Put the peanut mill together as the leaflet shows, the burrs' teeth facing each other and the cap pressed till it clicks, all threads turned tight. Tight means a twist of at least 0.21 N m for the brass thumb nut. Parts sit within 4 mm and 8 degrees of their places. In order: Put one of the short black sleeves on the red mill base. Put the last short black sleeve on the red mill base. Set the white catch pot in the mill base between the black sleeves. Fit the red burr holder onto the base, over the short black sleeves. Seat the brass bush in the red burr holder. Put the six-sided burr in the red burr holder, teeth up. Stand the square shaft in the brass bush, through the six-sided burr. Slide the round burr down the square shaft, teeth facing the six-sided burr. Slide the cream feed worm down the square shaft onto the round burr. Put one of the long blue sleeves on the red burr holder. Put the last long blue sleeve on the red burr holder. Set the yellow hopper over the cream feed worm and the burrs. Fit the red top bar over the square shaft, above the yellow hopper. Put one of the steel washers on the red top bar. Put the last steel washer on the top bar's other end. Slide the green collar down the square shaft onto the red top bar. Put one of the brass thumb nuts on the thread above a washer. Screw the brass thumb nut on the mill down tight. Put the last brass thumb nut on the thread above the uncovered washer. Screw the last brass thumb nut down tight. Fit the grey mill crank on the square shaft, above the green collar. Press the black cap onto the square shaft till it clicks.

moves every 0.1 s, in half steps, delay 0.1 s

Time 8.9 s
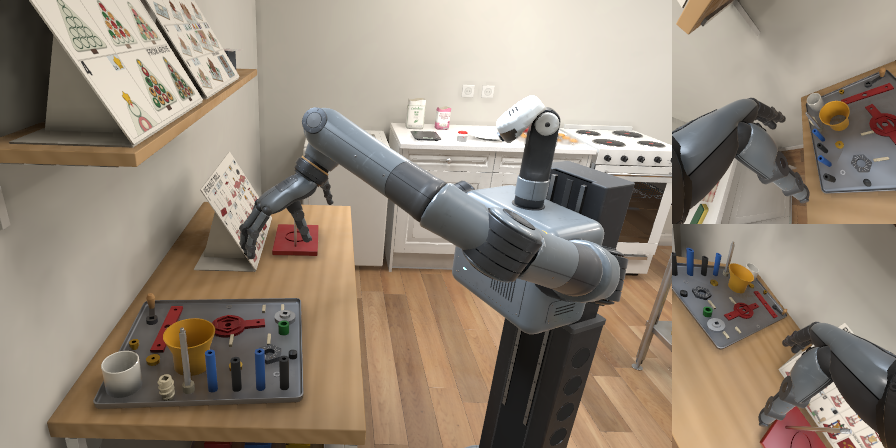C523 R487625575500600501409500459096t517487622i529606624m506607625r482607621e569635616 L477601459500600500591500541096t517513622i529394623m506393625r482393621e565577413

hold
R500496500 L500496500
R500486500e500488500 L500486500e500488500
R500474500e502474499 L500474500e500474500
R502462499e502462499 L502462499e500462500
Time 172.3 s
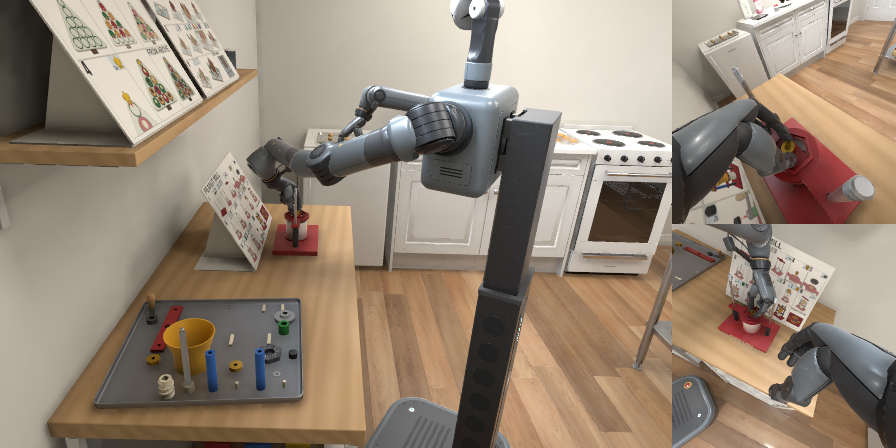C523 R521617678522594473402522497040t517518624i526575625m506575624r485575621e622578687 L471656636531593481471490405006t517470623i525439624m506455563r486457556e499590555

L507504503
L508504502
L507502500
hold
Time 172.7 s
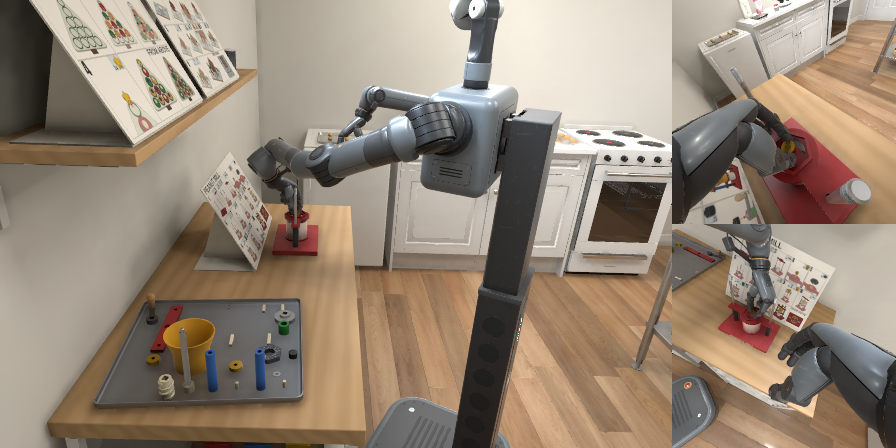C523 R520617678522594473402522497040t517518624i526575625m506575624r485575621e622578687 L472656636531593481471490405006t517470623i525439624m506455563r486457556e499591554

L502502503
hold
hold
hold
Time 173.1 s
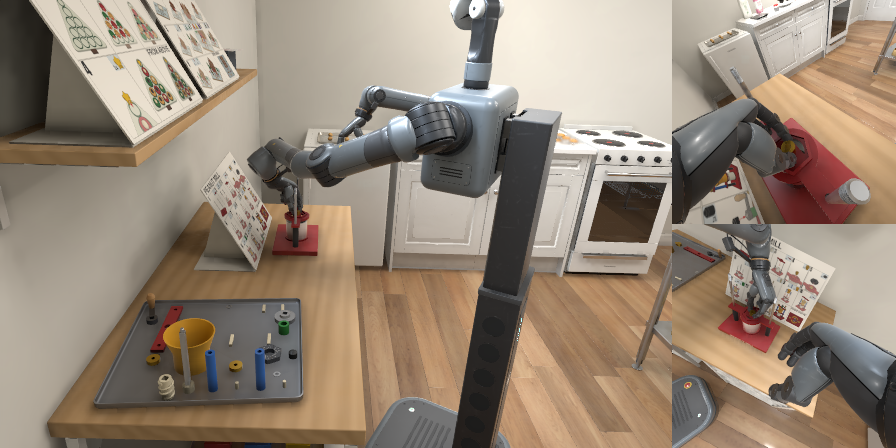C523 R521617678522594473402522497040t517518624i526575625m506575624r485575621e622578687 L472656636532593481471490405006t517470624i525439624m506455563r486457556e499591554

L500500500500500500500t502491498i500506498
Lt500498500i500501500
Lt500501500i500499500
Lt500501500i500499500
Lt500502500i500498500
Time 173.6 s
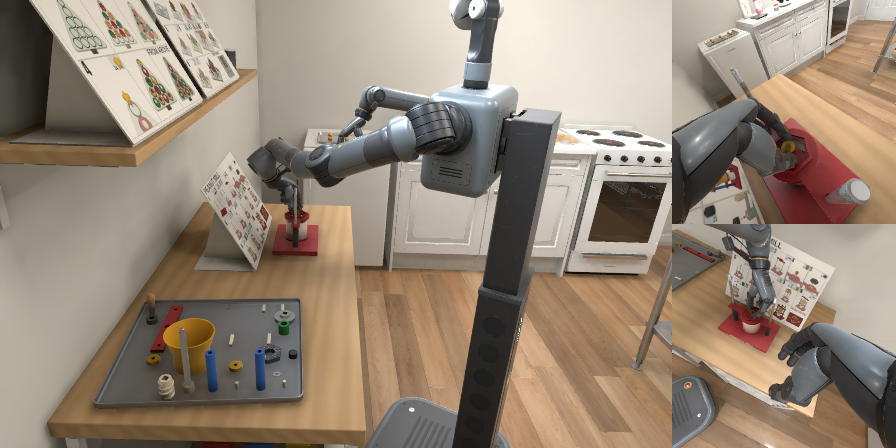C523 R521617678522594473402522497040t517518624i526575625m506575624r485575621e622578687 L472656636531593481471490405008t517471624i525438625m506455563r486457556e498591554

Lt500502500i500497500
Lt500503500i500496500
Lt501503499i501495500
hold
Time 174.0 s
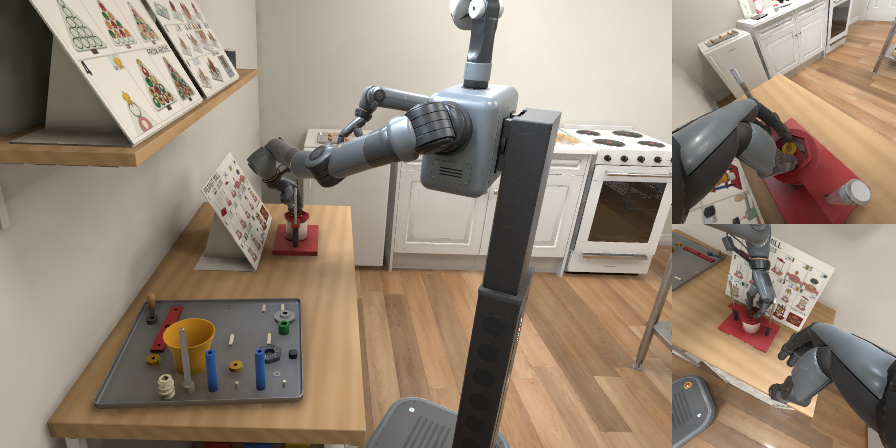C523 R521617678522594473402522497040t517518624i526575625m506575624r485575621e622578687 L472656636532593481471490405012t517474624i525436624m506455563r486457556e498591554

Lt500501500
L500498500
L501488502i500497501
L502468503
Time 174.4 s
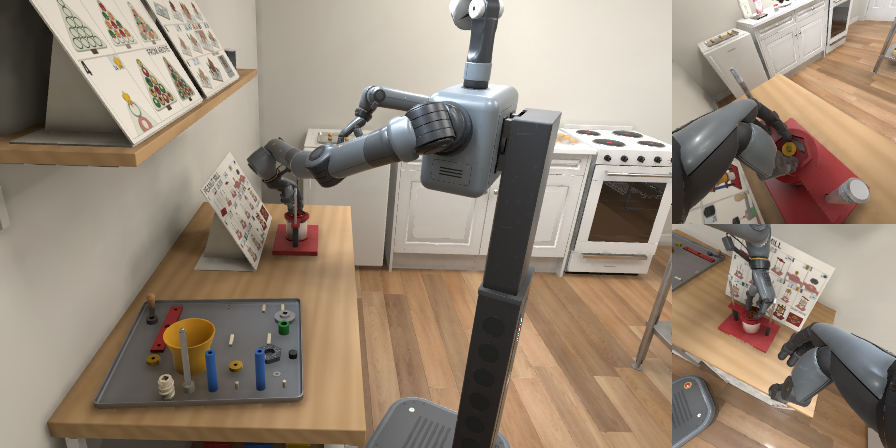C523 R521617678522594473402522497040t517518624i526575625m506575624r485575621e622578687 L472656636532593481471490405015t517476623i525434624m506455563r486457556e498591553

L503440501i500500501m500501503r500501503
L502418499i500501500m500500506r500502506
L499412498i500501500m500500506r500502507
L499412498m500500506r500502507
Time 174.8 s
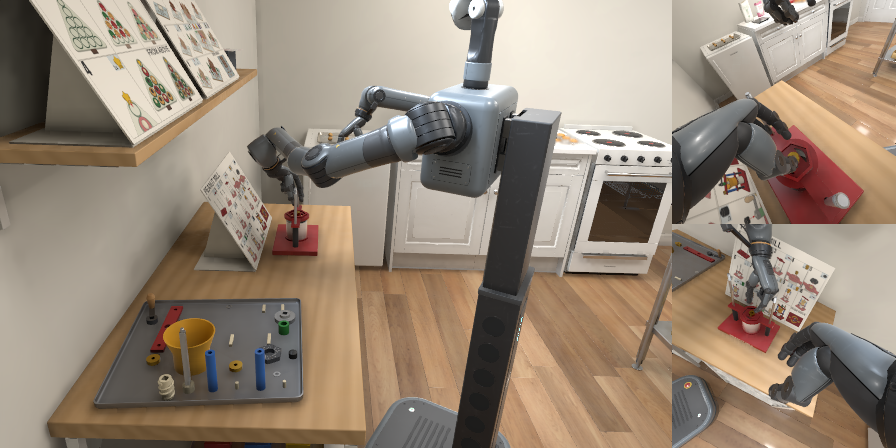C523 R521617678522594473402522497040t517518624i526575625m506575624r485575621e622578687 L472644637531593481471490405015t517476624i525432625m506456566r487458559e495589549

L500418500m500500505r500501505
L500426500m500501505
L500440500
L500456500r500500501
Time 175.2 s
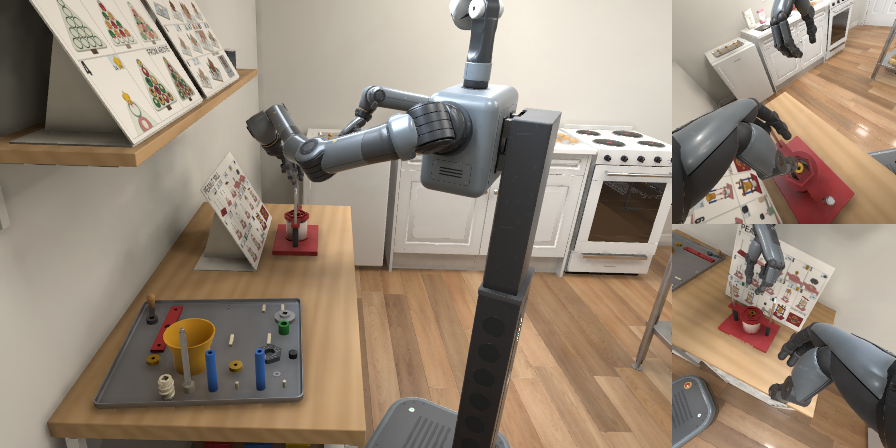C523 R521617678522594473402522497040t517518624i526575625m506575624r485575621e622578687 L472626636531593481471490405015t517476624i525432625m506456573r487460566e492585547

L500478500
L500494500
hold
hold
Li500499500
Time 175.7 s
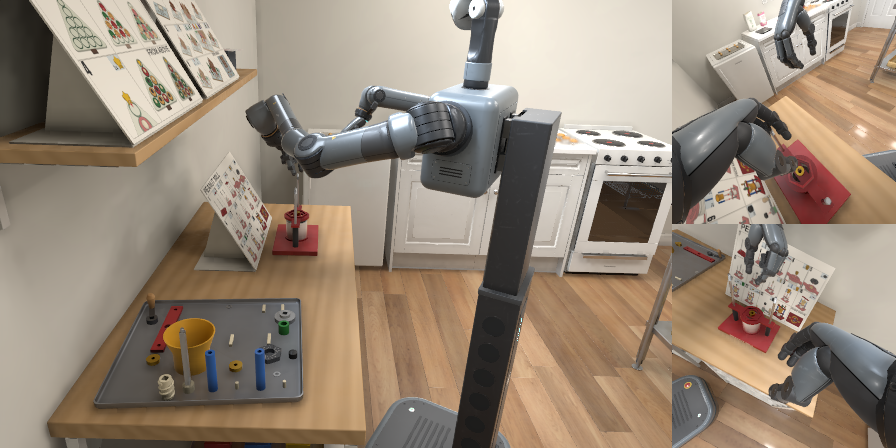C523 R520617678522594473402522497040t517518624i526575625m506575624r485575621e622578687 L472620636532593481471490405015t517476624i525432625m506457575r487460567e491582547

Lt500505501i501492502m500500507
Lt500517502i502479502m500493526
Lt500528500i503468499m500468544
Lt500530498i503470497m500444542
Lt500523496m500448524
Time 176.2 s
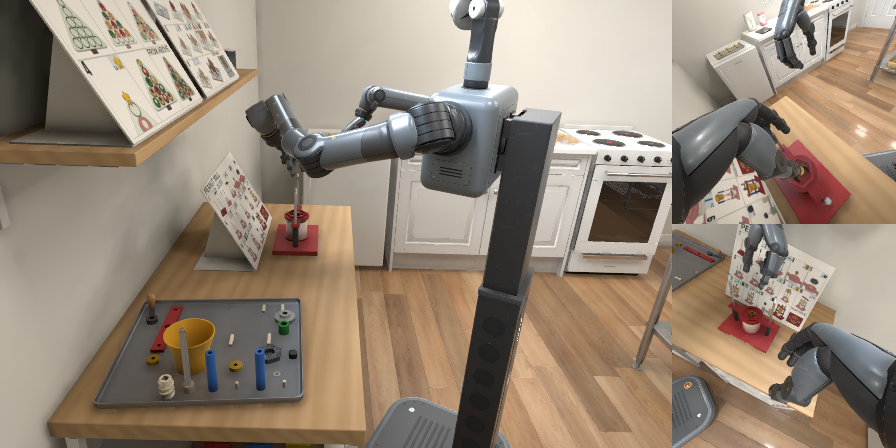C523 R521617678522594473402522497040t517518624i526575625m506575624r485575621e622578687 L472620636532593481471490405042t517490626i527413627m506451600r487460567e491582547

Lm500466506
Lm500484499
Lm500492500
hold
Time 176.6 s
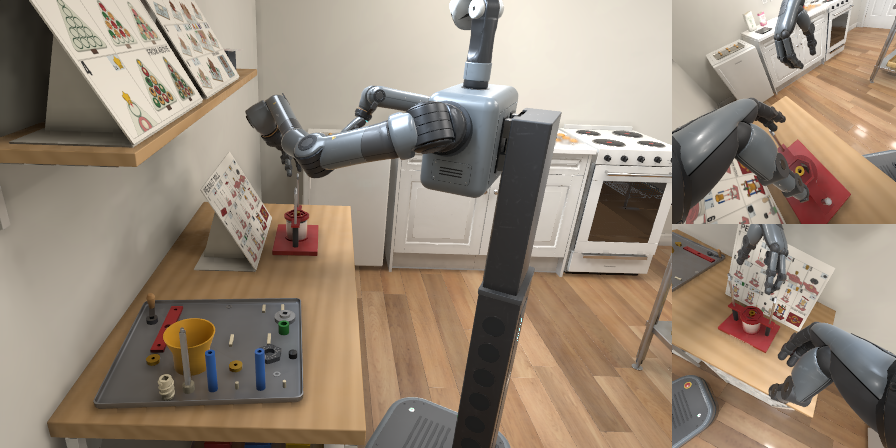C523 R521617678522594473402522497040t517518624i526575625m506575624r485575621e622578687 L472620636532593481471490405096t517513622i529394624m506397624r487460567e491582547

hold
hold
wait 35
L499474498t500488502i499508501m500505500e493486497
L500452493500498500500t500483502i499514501m500511500e487480487
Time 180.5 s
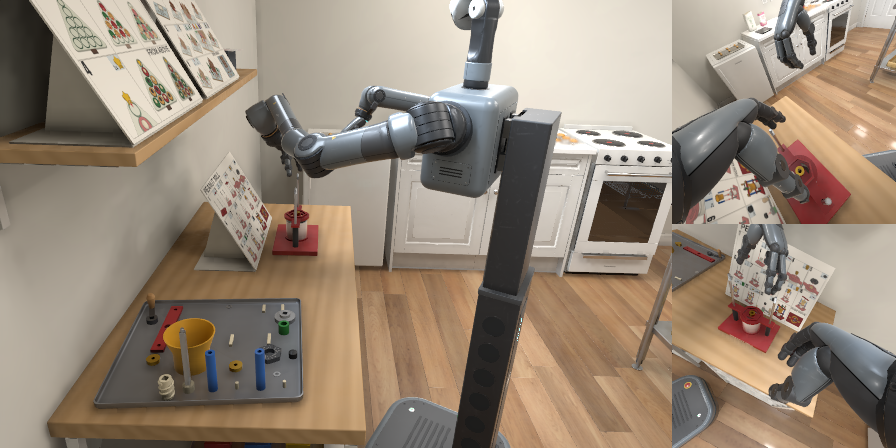C523 R521617678522594473402522497040t517518624i526575625m506575624r485575621e622578687 L472619636532593481471490405096t517513622i529394624m506393625r487460567e491582547

L499456463501482502500t500483502i499514501m500512500
L497476427500464504500t500495500i499510500m500512500
L496504402499452506500t500496500m500510500
L498526391499446506500m500505500
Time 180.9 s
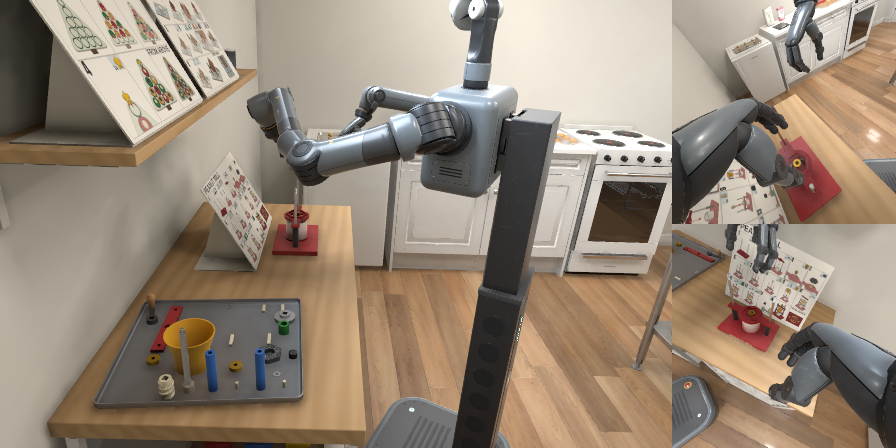C523 R521617679522594473402522497040t517518624i526575625m506575624r485575621e622578687 L471612627532594487490490401071t517497624i527411625m506407625r487460567e488583533

L500538390500446507500i500500499m500500499
L501540394500448507500t500493500i500502500m500501500r500500499
L501540398499446506500t500499500i500501500r500499500
L503540397499446506500t500501500i500500501r500500501
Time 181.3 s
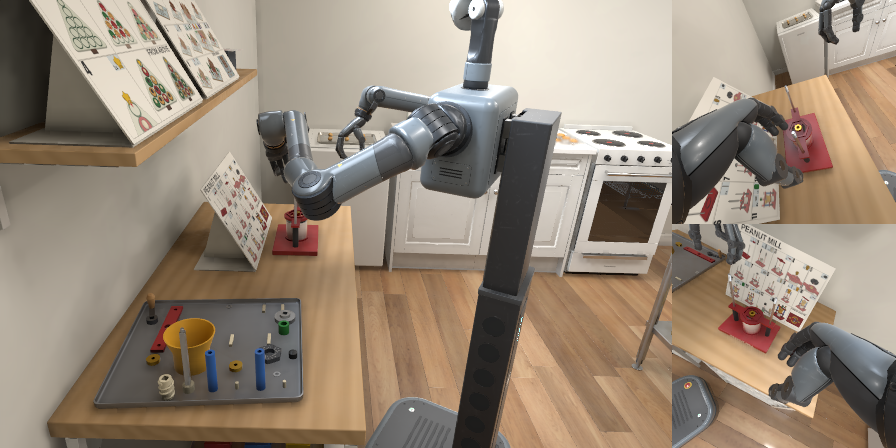C523 R520617678522594473402522497040t517518624i526575625m506575624r485575621e622578687 L471620602529596500532490406064t517492624i527413624m506410624r487460566e494592501

L502540396498448508500i500499500r500500501
L500540392498446508500
L501540394500446507500
L502540396499448506500
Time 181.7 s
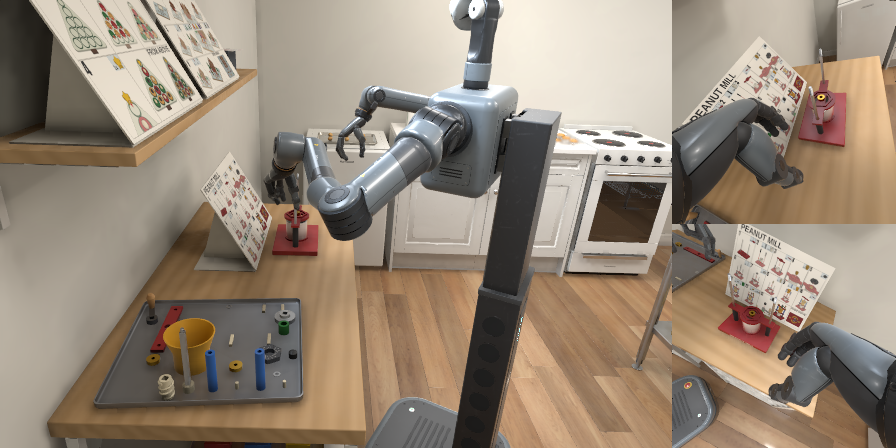C523 R520617678522594473402522497040t517518624i526575625m506575624r485575621e622578687 L470629580521597511568493427066t517494624i527412625m506412625r487460567e509592476

L502542396497446507500
L500542397496446505500
L499542395493446504500
L497542396492444502500
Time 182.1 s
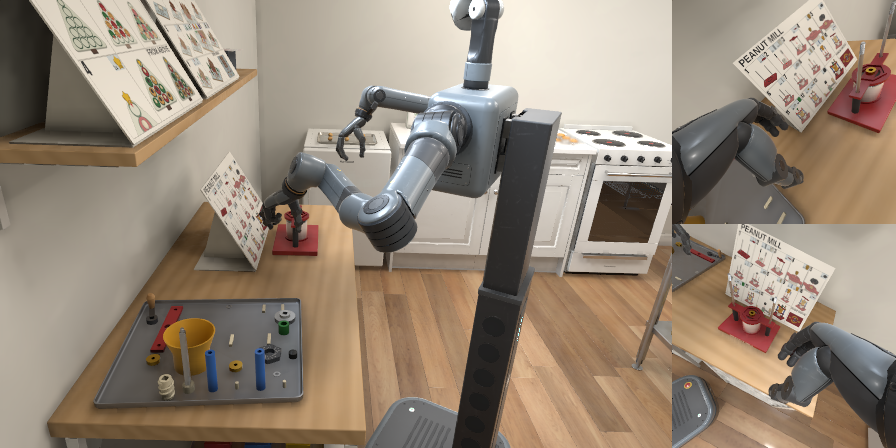C523 R521617678522594473402522497040t517518624i526575625m506575624r485575621e622578687 L470637557511598516592496460066t517494624i527412625m506412625r487460567e528590460

L496544394491444501500
L498544393490444499500
L498546393490444499500
L496546394490444499500
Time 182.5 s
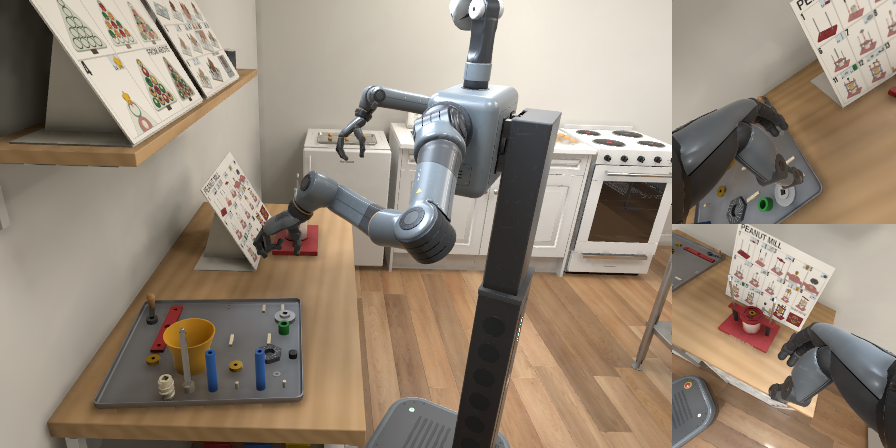C523 R521617678522594473402522497040t517518624i526575625m506575624r485575621e622578687 L470646534504599514600495502066t517494624i527412625m506412625r487460567e546592455

L496544394489444497500
L498544393489444497500
L498546393490444499500e534518510
L498544393490444499500e523518511
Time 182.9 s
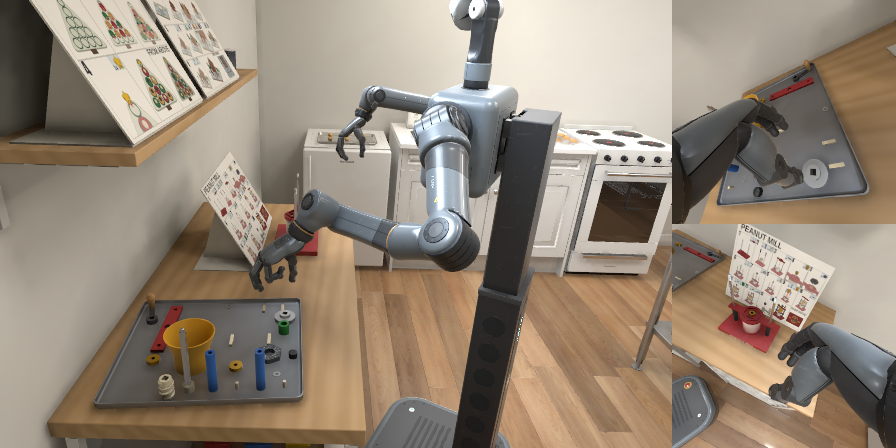C523 R521617678522594473402522497040t517518624i526575625m506575624r485575621e622578687 L469655511500600508590496543066t517494624i527412625m506412625r487460567e557597456

L499544395492444498500e517524516
L498546398492444498500e512528519
L499546407492450498500e503526520
L498548421492458498500
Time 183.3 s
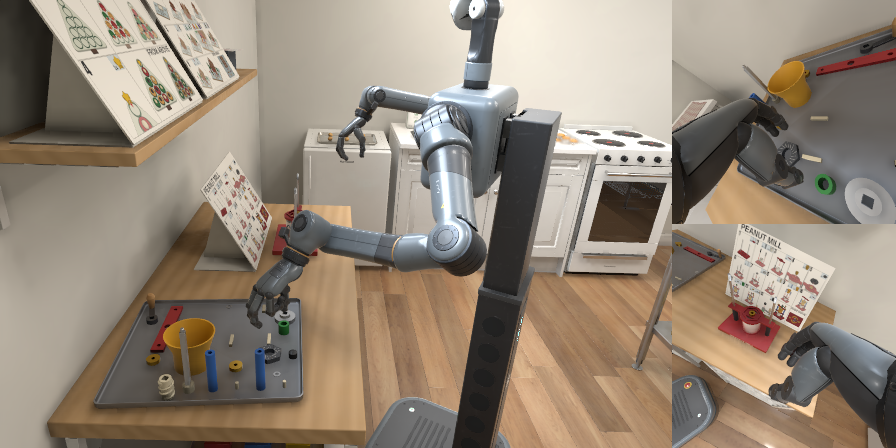C523 R521617678522594473402522497040t517518624i526575625m506575624r485575621e622578687 L468664488499600502566499575066t517494624i527412625m506412625r487460567e562601458

L499548453494474499500
L500546481
L501528497499498498500
hold
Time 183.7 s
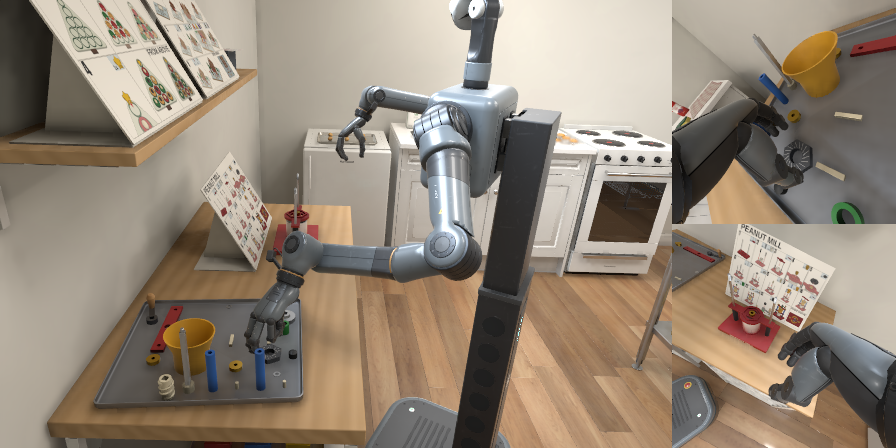C523 R520617678522594473402522497040t517518624i526575625m506575624r485575621e622578687 L468674479500600499553501585066t517494624i527412625m506412625r487460567e562605462

hold
hold
L503510501500498500500
L504520500
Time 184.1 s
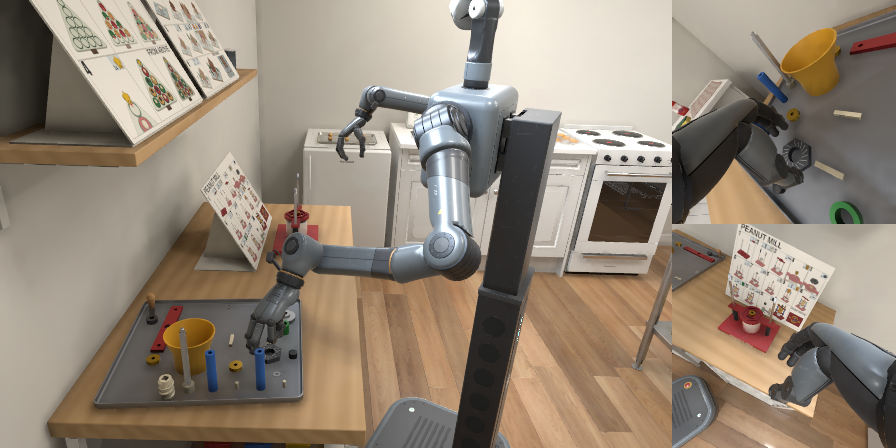C523 R521617678522594473402522497040t517518624i526575625m506575624r485575621e622578687 L468674479500600499553501585066t517494624i527412625m506412625r487460567e561606462

L504526500500498500500
L502526499
L500520500
L500512500
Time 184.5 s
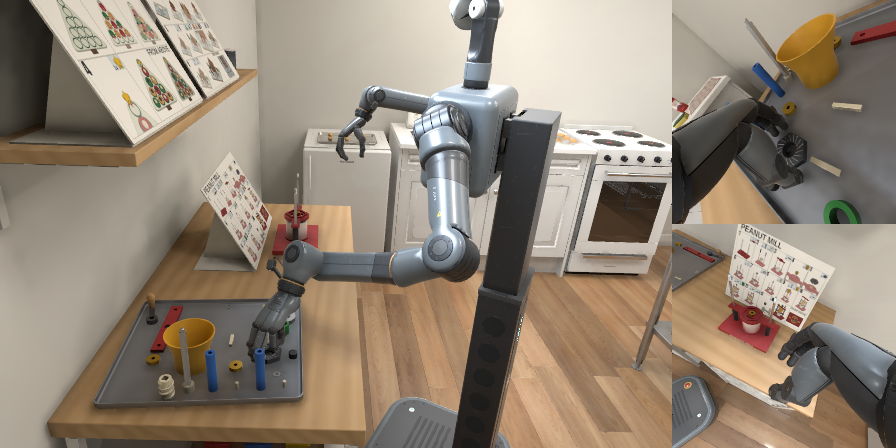C523 R521617678522594473402522497040t517518624i526575625m506575624r485575621e622578687 L469680479500600499552501586066t517494624i527412625m506412625r487460567e561608464

L500506500e498498497
Le498496497
hold
hold
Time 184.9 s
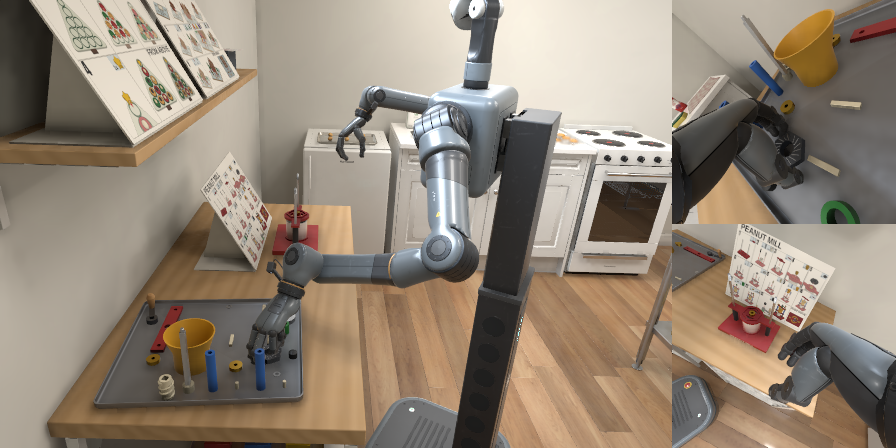C523 R521617678522594473402522497040t517518624i526575625m506575624r485575621e622578687 L469681479500600499552501586066t517495624i527412625m506412625r487460567e561608464

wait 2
Lt500496500i500505500m500505500
hold
Li500505500m500505500
L502500499498500501500t500496500i500505500m500505500
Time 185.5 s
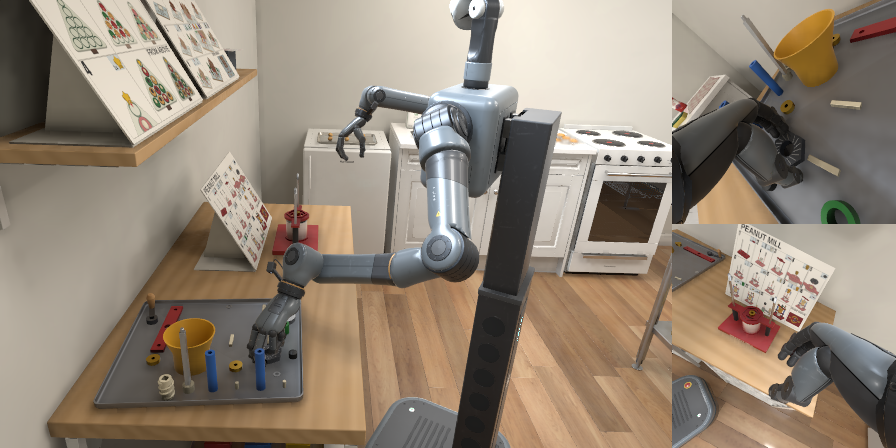C523 R521617678522594473402522497040t517518624i526575625m506575624r485575621e622578687 L469681479500600499552501586060t517493624i527416625m506416625r487460567e561608464

Lt500496500i500505500m500505500
L500502500t500496500i500505500m500505500
Lt500496500i500505500m500505500
Lt500496500i500505500m500505500
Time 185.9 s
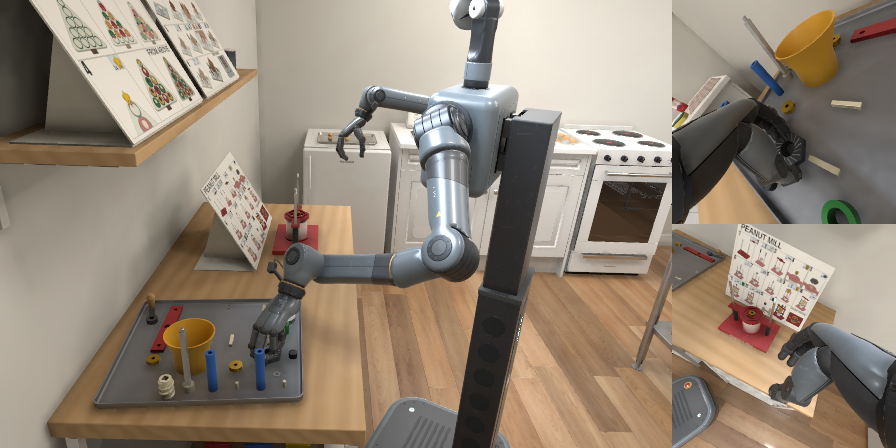C523 R521617678522594473402522497040t517518624i526575625m506575624r485575621e622578687 L469681479499600498552502586052t516490624i526421625m506421625r487460567e561608464

Lt500495500i500505500m500505500
Lt500497500i500501500m500501500
Lt501491500i500503500m500503499r500500498
Lt501484498i500505499m500506498r500500497
L500498500t501482498i500507499m500507498
L499494498t501482498i499508499m500508498r500500497
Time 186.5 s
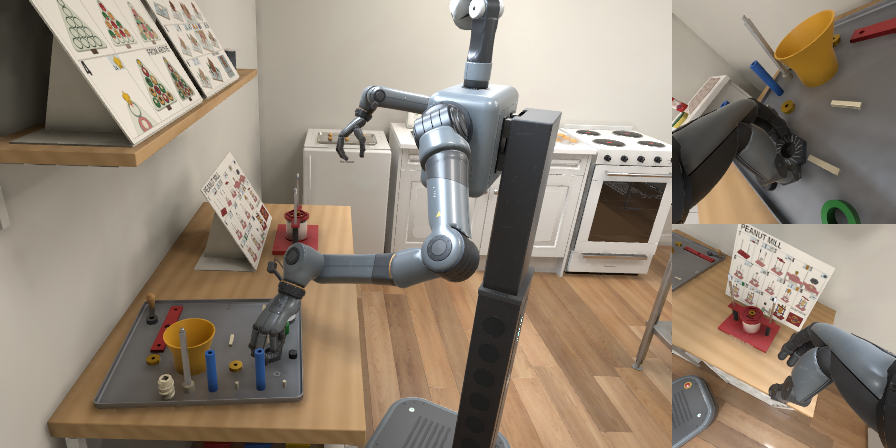C523 R521617678522594473402522497040t517518624i526575625m506575624r485575621e622578687 L469681479500600498552502586048t516489624i526424625m506424625r487460566e561608464

L499484498i499510499m500509498r500500497
L500476500r500500497
L501472502r500500497
L500472500
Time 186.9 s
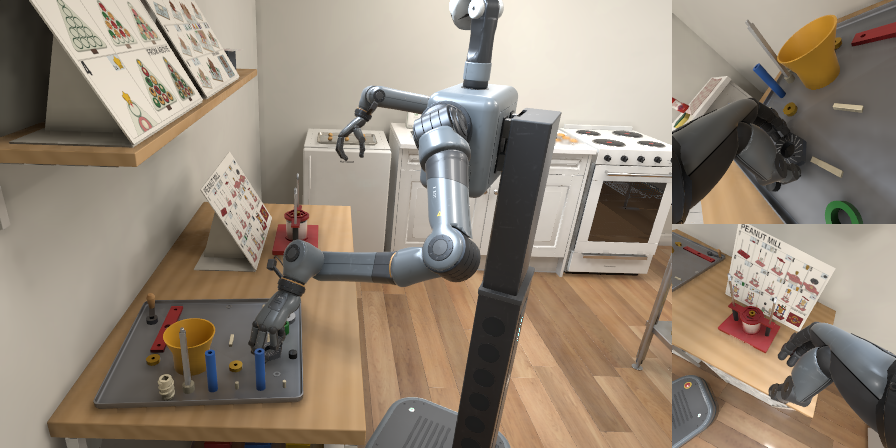C523 R520617678522594473402522497040t517518624i526575625m506575624r485575621e622578687 L469678479500600498552502586047t516488624i526425625m506424625r487460562e562607463

L498478501i499509498r500500497
hold
hold
Lt502482498r500499498
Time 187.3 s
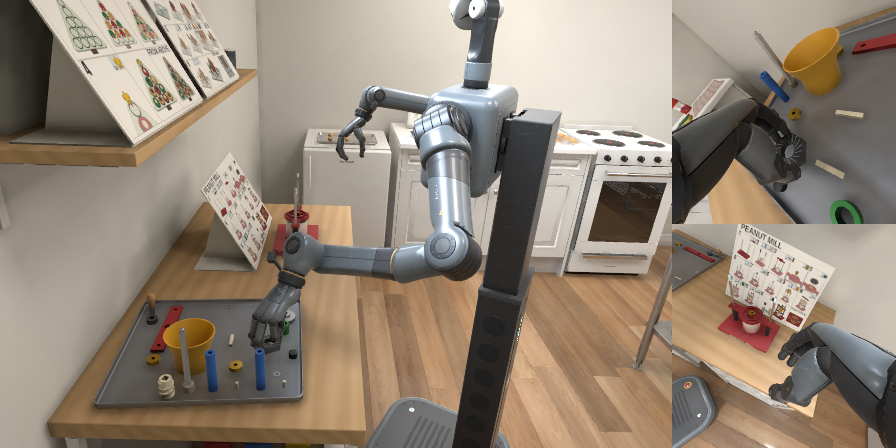C523 R520617678522594473402522497040t517518624i526575625m506575624r485575621e622578687 L469674479499600498552502586047t516488624i526425625m506424625r487460559e562606462

hold
L501490506
L502476518500504500500r500498499e498492492
L501466547500514500500e493492493
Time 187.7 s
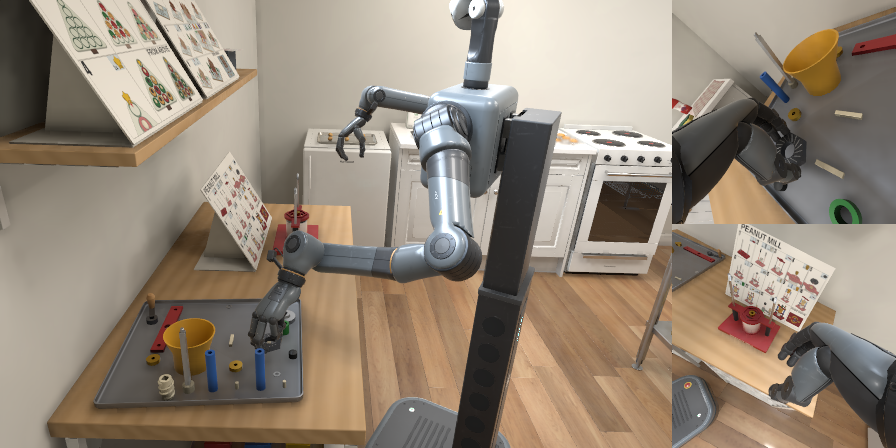C523 R520617678522594473402522497040t517518624i526575625m506575624r485575621e622578687 L469672480499600498552502585047t516488624i526425625m506424625r487459557e562606462

L502460583500524500500e485498498
L501456605500528500500e476504503
L502454609500530500500e469506507
L503454611500532500500e462508511
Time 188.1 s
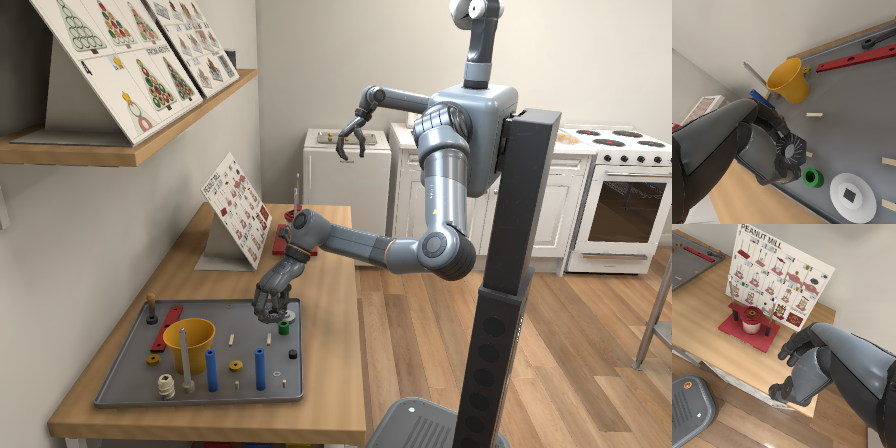C523 R521617678522594473402522497040t517518624i526575625m506575624r485575621e622578687 L469662502499600498569502573047t517488624i526425625m506424625r486457556e557606462

L503456611502532499500e456512516
L502456609502532499500e450516521
L500456608502530499500e446518526
L500456608502530499500e441518534
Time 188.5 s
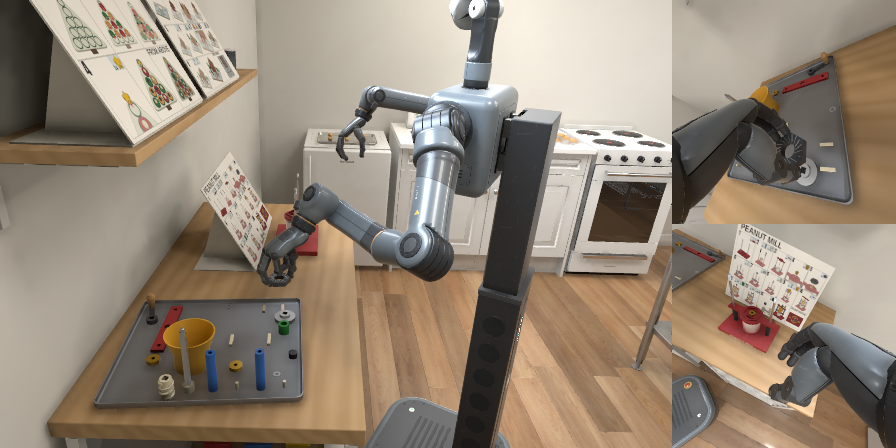C523 R521617678522594473402522497040t517518624i526575625m506575624r485575621e622578687 L470654523498600498583502556047t517488624i526425625m506424625r486457556e549608465

L502456609502532499500e440520539
L502456609502532499500e438520548
L502454609502530499500e436518556
L503454611502530499500e436514563
